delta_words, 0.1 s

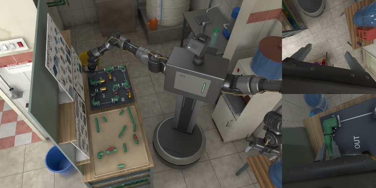R -497 1472 1279, -31 94 14, 94 28 21, 19. L 583 1151 430, 0 100 0, 92 0 -38, 110. Camera 1549, -3 81 59, 100 3 0

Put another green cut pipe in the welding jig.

R down 11 near 1 tipaway 0 close 9 L right 0
